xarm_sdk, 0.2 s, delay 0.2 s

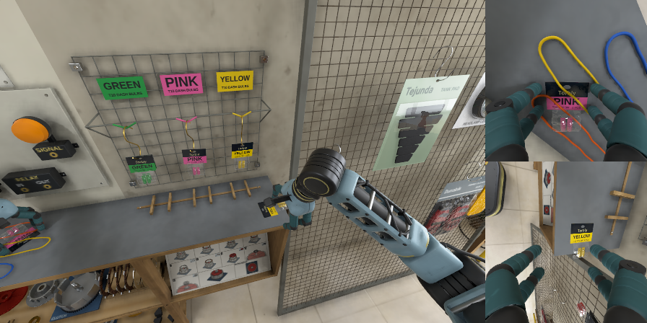R 480 -123 89, 36 10 -93, 88 30 37, 66, tips 19 -41 131, 19 41 131, -19 41 131, -19 -41 131. L 441 645 16, 1 1 -100, -90 44 -1, 66, tips 18 41 131, 19 -41 131, -19 -41 131, -19 41 131. Base. Head 0 37. Camera 141 2 516, 80 0 -61, 0 -100 0
right.set_servo_cartesian([480.3, -122.7, 88.8, 158.1, 1.3, 108.2])
right.set_gripper_position(504)
right.move_thumb(18.9, -41.5, 130.8)
right.move_index(18.6, 41.0, 131.1)
right.move_middle(-18.6, 40.9, 130.9)
right.move_ring(-18.6, -41.1, 130.9)
left.set_servo_cartesian([440.9, 644.8, 16.5, -179.7, 0.5, -115.8])
left.set_gripper_position(502)
left.move_thumb(18.5, 41.0, 131.0)
left.move_index(18.6, -41.3, 131.0)
left.move_middle(-18.6, -41.3, 130.9)
left.move_ring(-18.6, 41.1, 130.8)
base.move(0.0, 0.0, 0.0)
head.move(0.0, 37.2)

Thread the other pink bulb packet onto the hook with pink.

right.set_servo_cartesian([480.1, -122.7, 88.8, 158.2, 1.3, 108.2])
right.set_gripper_position(505)
right.move_thumb(18.9, -40.8, 130.8)
right.move_index(18.6, 41.5, 131.0)
right.move_middle(-18.6, 41.0, 130.9)
right.move_ring(-18.6, -41.4, 130.9)
left.set_servo_cartesian([440.8, 644.9, 12.1, -180.1, 0.2, -115.9])
left.set_gripper_position(449)
left.move_thumb(18.4, 35.1, 130.9)
left.move_index(18.6, -35.2, 131.0)
left.move_middle(-18.6, -35.3, 130.9)
left.move_ring(-18.6, 35.2, 130.8)
base.move(0.0, -0.1, 0.0)
